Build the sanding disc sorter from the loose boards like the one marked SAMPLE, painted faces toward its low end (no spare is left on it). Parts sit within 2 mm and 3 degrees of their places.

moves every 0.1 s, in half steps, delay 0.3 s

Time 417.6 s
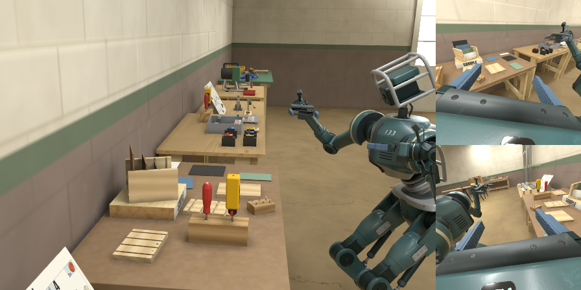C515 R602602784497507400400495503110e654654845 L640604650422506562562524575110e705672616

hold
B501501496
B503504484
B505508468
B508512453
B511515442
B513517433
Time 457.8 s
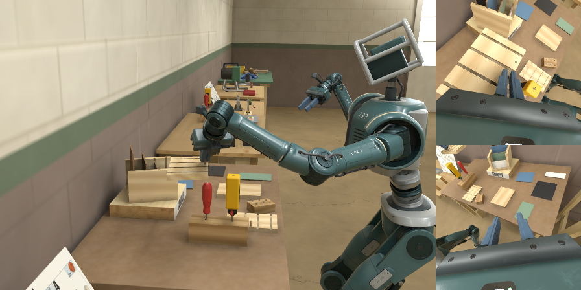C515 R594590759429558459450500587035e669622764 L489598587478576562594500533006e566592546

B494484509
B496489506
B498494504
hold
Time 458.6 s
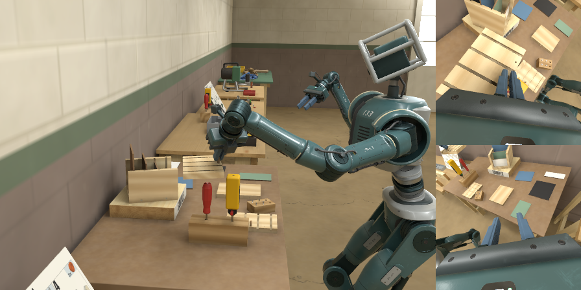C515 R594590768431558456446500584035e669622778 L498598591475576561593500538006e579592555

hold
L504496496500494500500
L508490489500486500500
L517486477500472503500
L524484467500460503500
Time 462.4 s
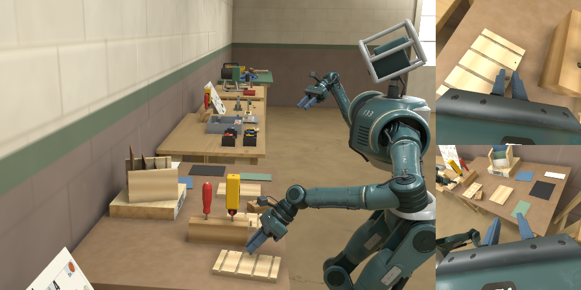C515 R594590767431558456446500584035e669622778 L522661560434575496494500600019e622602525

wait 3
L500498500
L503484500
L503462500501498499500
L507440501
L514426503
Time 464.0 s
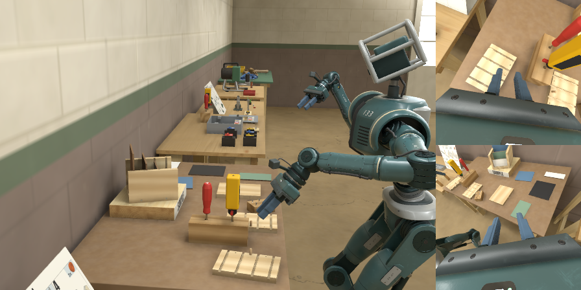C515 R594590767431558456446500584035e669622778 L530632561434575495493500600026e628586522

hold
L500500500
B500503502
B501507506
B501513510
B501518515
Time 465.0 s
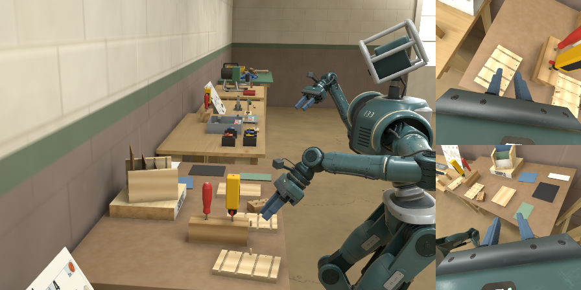C515 R590590761432558454444500583035e664622773 L532631553435575494490500600026e631585516

B502535529
B502536531
B502538532
B501538532
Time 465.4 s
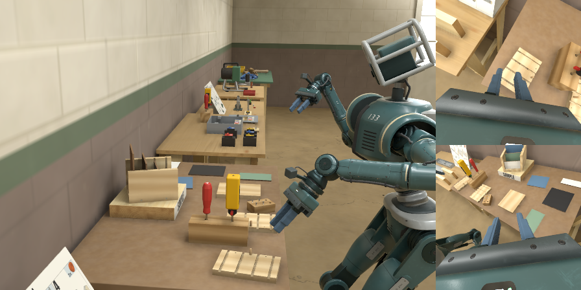C515 R581590743436558449438500578035e654622761 L538631531435575489483500599026e640585502

B501537531
B501536530
B502534528
B502531526
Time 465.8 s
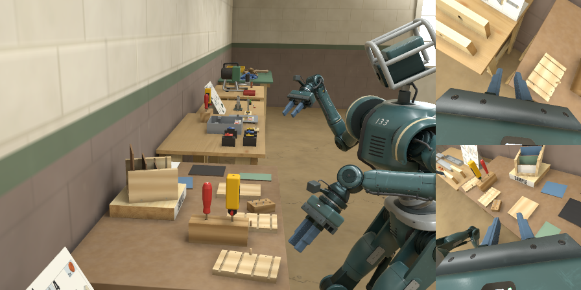C515 R571590720441558443431500572035e642622744 L547631505437575483474500597026e652585485

B501527523
B501524520
B501520517
B501515513
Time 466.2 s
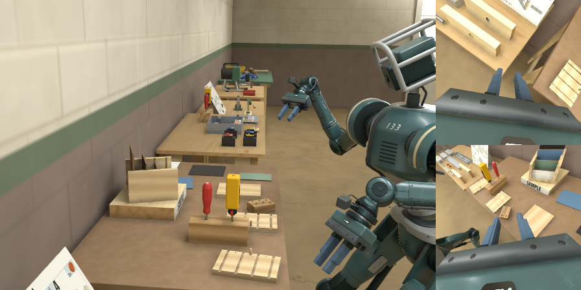C515 R563590697446558439425500566035e632622728 L558632481438575478466500594026e664585470

B500510508
B500505504
hold
hold
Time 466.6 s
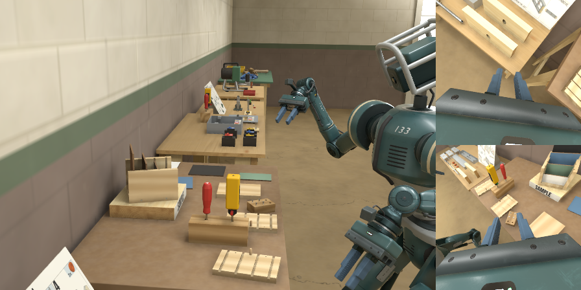C515 R560590683449558436422500562035e627622717 L566632467439575475461500592026e672585462

hold
hold
R489510503501504499540 L500490497501506501510
R476522507503510494540 L499474496501514504500
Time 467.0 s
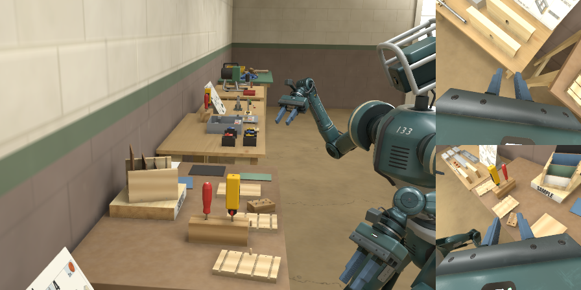C515 R560590681450558436421500562035e626622716 L567631465440575474461500592026e673585461

R455542514506520491540 L496448493501524510500
R435558520507530490540 L496426490500532517500
R422572524507534487534 L496412487496534524500
R417576527508538489500 L497414486493530527500
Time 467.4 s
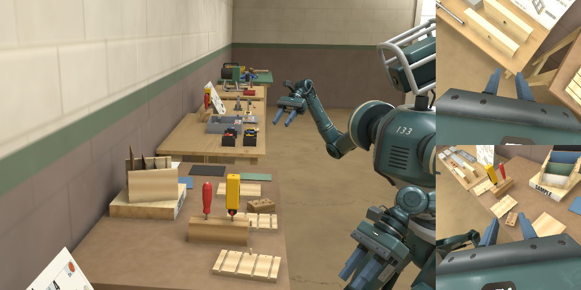C515 R557592682449559438423501564047e627622716 L567629465438575477465499594036e675582461

R415576529508538491500 L497434489492520523500
R412576529506540494500 L499456490493512516500
R414576527506540497500 L499480496497506508500
R414574527506540500500
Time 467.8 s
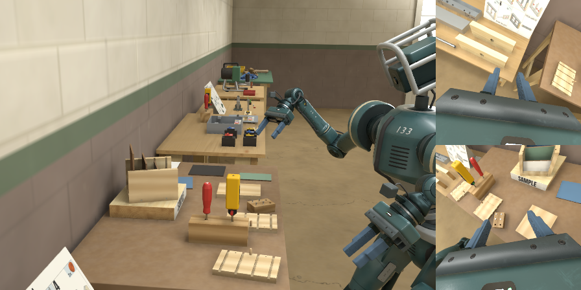C515 R542606687441567454440503580083e628622717 L567612463423564492487498599036e684569464

R414574527503542503500
R412574529501542507500
R414574530500540508500
R415572529500540511500
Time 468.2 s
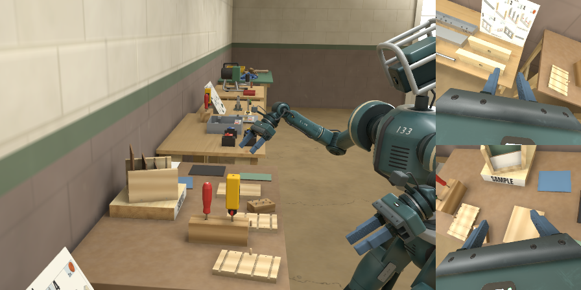C515 R524622693434571475465501594090e626619718 L566606461418557495493500600036e686566466

R421570526500536511500
R431566519499530510500
R445562513499520507500
R460558506499510504500
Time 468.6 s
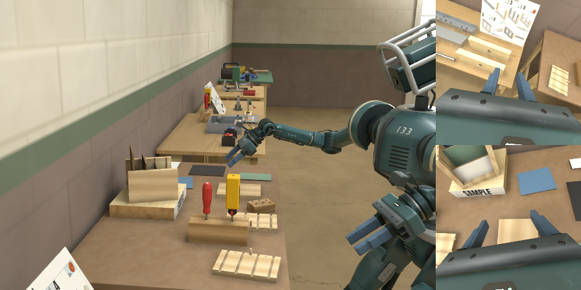C515 R508636699427568493491499600090e618619716 L566606461418557494493500600036e686566466

R476542501
R487526499
R494512500
hold
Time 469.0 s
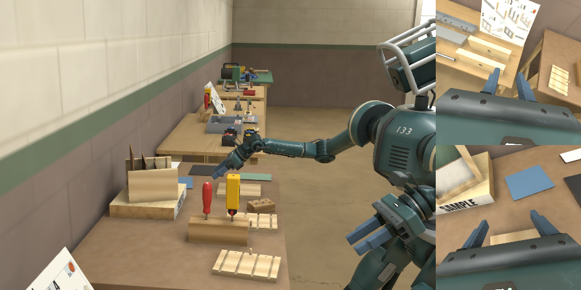C515 R494652703423564507509500600090e610627709 L566607461418557495493500600036e686566466

hold
hold
R499508504
R496520507
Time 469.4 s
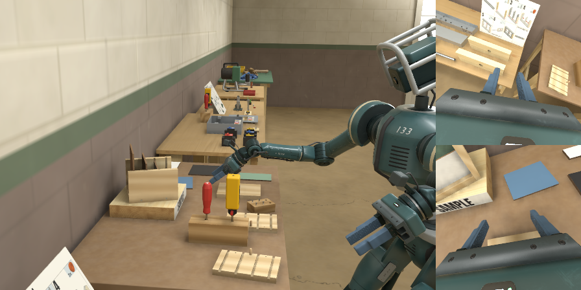C515 R492655703423563507510500600090e609628707 L566607461418557495493500600036e686566466

R496532507
R496538504
R497538503501500501500
R501532501
R511520500500500500500
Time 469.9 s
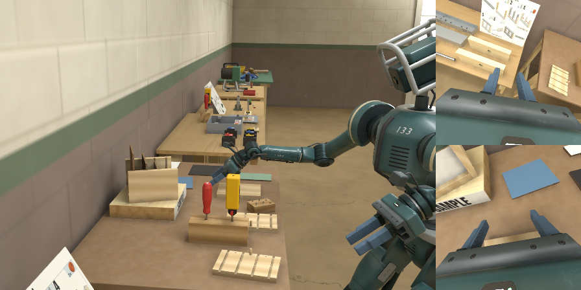C515 R492659704423563507510500600090e609629706 L566607461418557495493500600036e686566466

R521508499
R541502496500500497500
R561502496500500494500
R572502496499500493500
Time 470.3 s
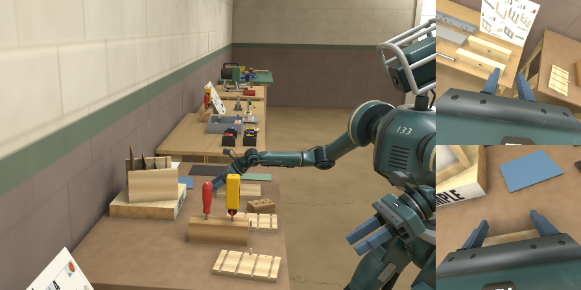C515 R492666705423563508509500600090e610632705 L566607461418557495493500600036e686566466

R576504494499500493500
R578504493500500492500
R579506494499500490500
R579506494499500490500
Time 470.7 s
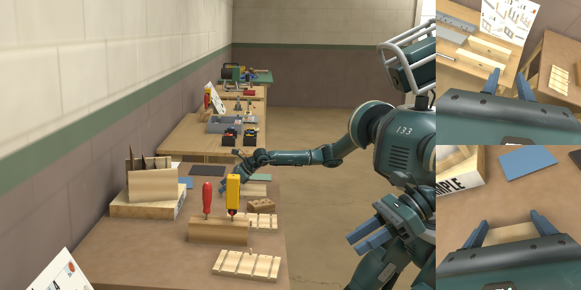C515 R504666704424565507510500600090e620631709 L566607461418557495493500600036e686566466

R576506494499500490500
R571506494499500490500
R561506493499500490500
R535500496
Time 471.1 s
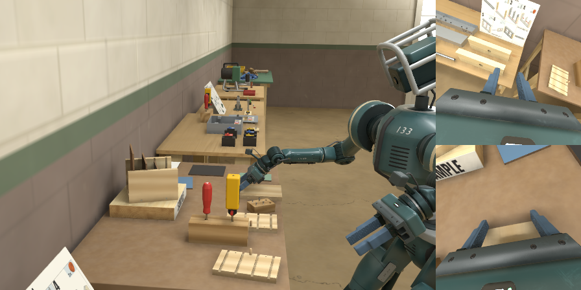C515 R520666702428569507509500600090e633628713 L566607461418557495493500600036e686566466

R510486499500498494500
R500458500
R500432500
R511412500
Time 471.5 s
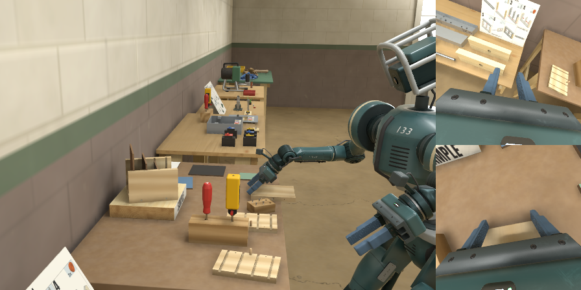C515 R532666701432573506509500600090e642627713 L566607461418557495493500600036e686566466

R518402499
R518414499
R513436499
R507466501
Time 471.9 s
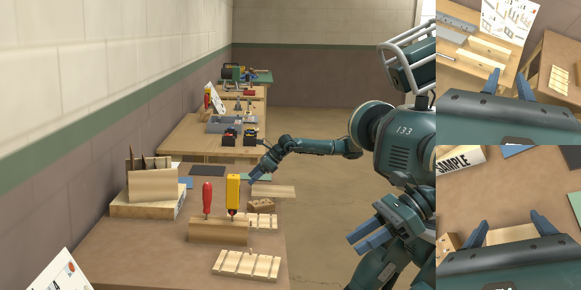C515 R532652700433574506509500600090e641623716 L566607461418557495493500600036e686566466

R501490501
hold
hold
B499501498
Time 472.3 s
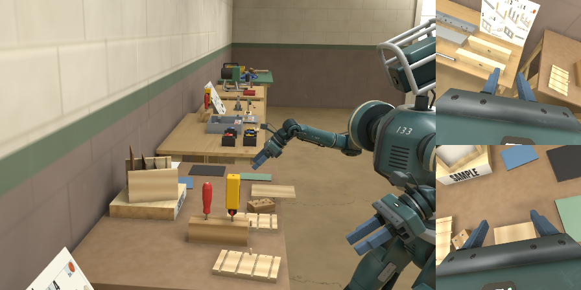C515 R535638700433574506508500600090e641621717 L566607461418557495493500600036e686566466

B498505492
B495511484
B492517476
B490523468
B488527461
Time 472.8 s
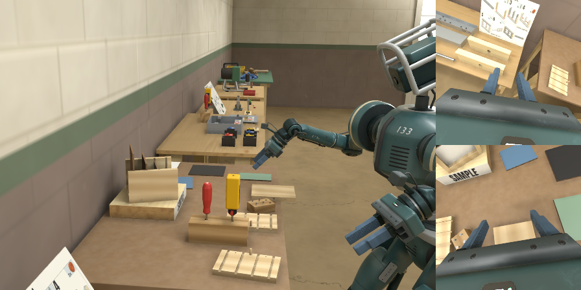C515 R537639701433574506509500600090e643620717 L566606462418557495494500600036e686566465

B487531455
B485534451
B485537448
B484538447
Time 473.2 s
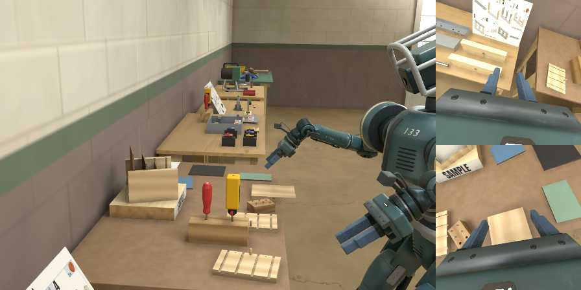C515 R552639703434574512518500598090e659621710 L560607463418557502503500600036e679566455

B485537447
B485536448
B486534451
B487531456
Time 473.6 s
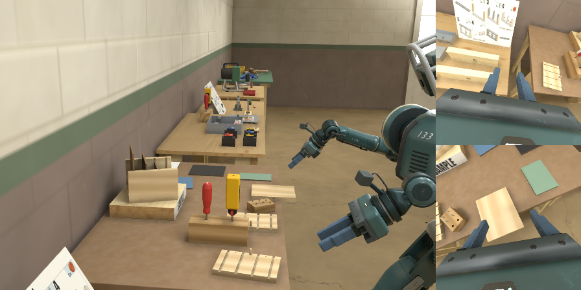C515 R579638705436574522533500594090e686621695 L550607466419557515518500598036e667566440

B488527461
B490523467
B492518475
B495512483
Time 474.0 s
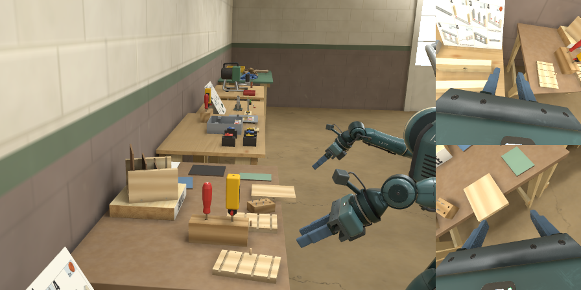C515 R604638702440574531546500589090e709621677 L541607470422557526532500595036e653566428

B498505492
hold
hold
hold
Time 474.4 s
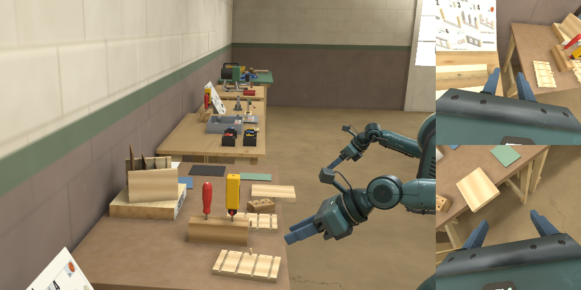C515 R618638699443574536553500585090e720621666 L537607472425557533539499592036e645566422

hold
R494502497494500506460
R486506497486502514460
R473510493473504524460
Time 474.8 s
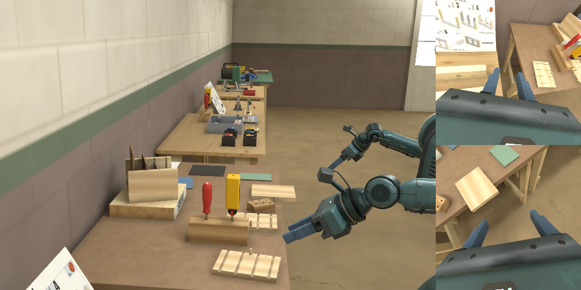C515 R619638699443574536553500585090e720621666 L536607473425557533540500592036e645566422

R462514487461506534464
R458516486452506540500
R456516487449508540500
R456514487446510540500
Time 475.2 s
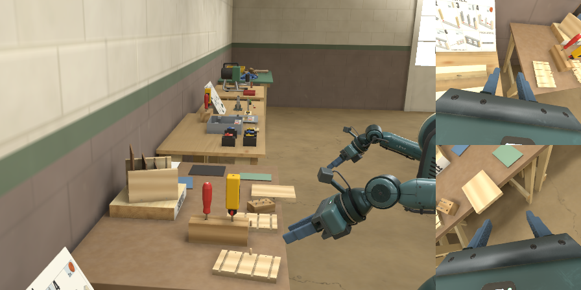C515 R616640699436571529554514583069e720624664 L536607473425557533540500592036e645566422

R455512489446512540500
R456512490448516541500
R456512490448516541500
R458510492451516541500
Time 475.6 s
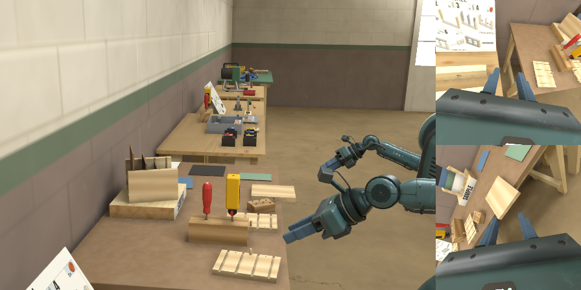C515 R606643696418557510548557567042e716634658 L536607473425557533540500592036e645566422

R458510494452518543500
R459510496455516543500
R463508497461514540500
R473506499469510531500
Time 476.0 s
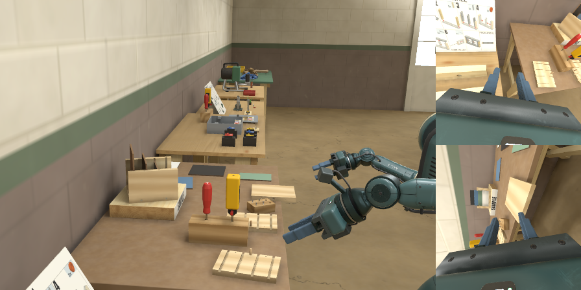C515 R597646694405531504530589534042e708646648 L536607473425557533540500592036e645566422

R484504499482506521500
R493502499492502511500
hold
hold
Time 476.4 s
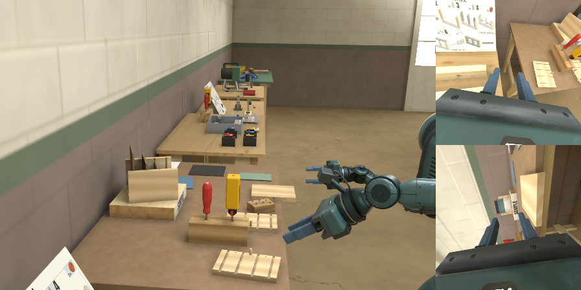C515 R589648694400504508505600504042e697655636 L536607473425557533540500592036e645566422

hold
R496512501
R492530503
R484552504500502500500
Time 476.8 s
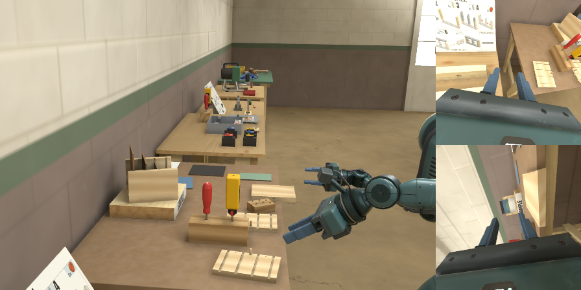C515 R588648693400499509499600500042e694657634 L536607473425557533540500592036e645566422

R480568506
R476570507
R473564507500502497500
R466544506
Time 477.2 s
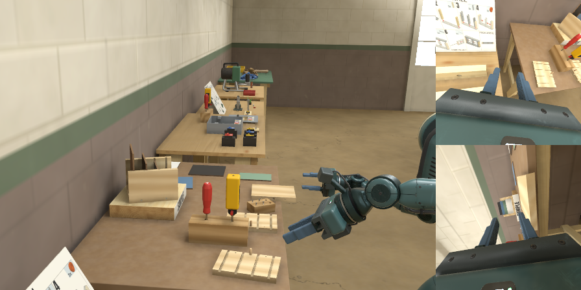C515 R586656694401500510500600500042e691657633 L536607473425557533540500592036e645566422

R460524506
R455510506500500500500
R452504506
R451502504e452492509
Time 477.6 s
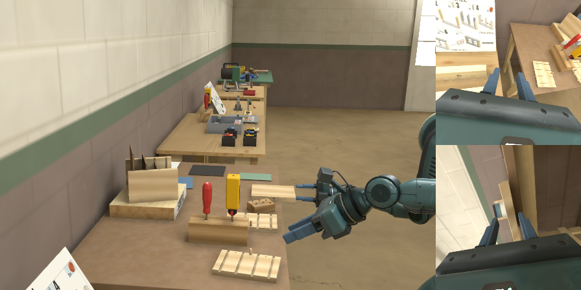C515 R580668695401500511500600500042e683658632 L536607473425557533540500592036e645566422

R455502506
R463502503
R475502503
hold
